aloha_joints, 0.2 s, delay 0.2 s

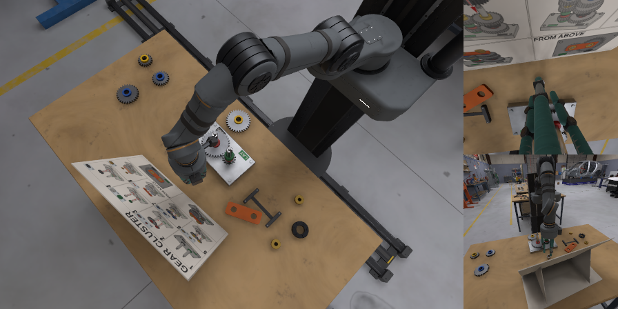R joints 15 -5 61 84 -11 41 -61, 635 -115 67, 0 -1 -100, 66 -75 0, 42. Torso joints 886. Base. Camera 722 123 953, -24 -22 -94, -74 67 3
[0.257, -0.085, 1.060, 1.468, -0.195, 0.715, -1.072, 0.33, 0.886, 0.000, 0.000, 0.000]

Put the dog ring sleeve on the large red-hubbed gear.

[0.253, -0.083, 1.125, 1.437, -0.184, 0.676, -1.060, 0.33, 0.886, 0.000, 0.000, 0.000]
